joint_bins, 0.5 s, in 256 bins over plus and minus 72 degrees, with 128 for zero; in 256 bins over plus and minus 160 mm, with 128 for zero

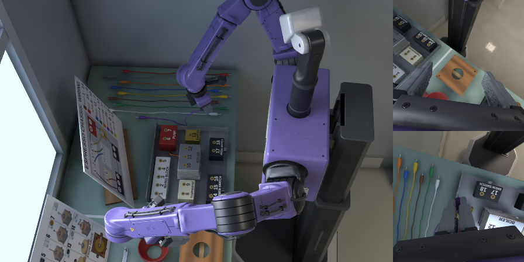R joints 157 9 23 127 -7 -62 25, 341 -167 163, -23 -13 -96, -51 86 1, 9. L joints 156 34 -3 101 27 -115 69, 361 324 249, -59 -39 -71, -55 83 0, 94. Torso joints 702. Base. Camera 164 906 1624, 11 -55 -83, -99 -15 -3

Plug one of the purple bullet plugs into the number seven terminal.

124 139 116 134 83 196 106 0 128 128 128 128 128 128 128 255 128 128 128 128
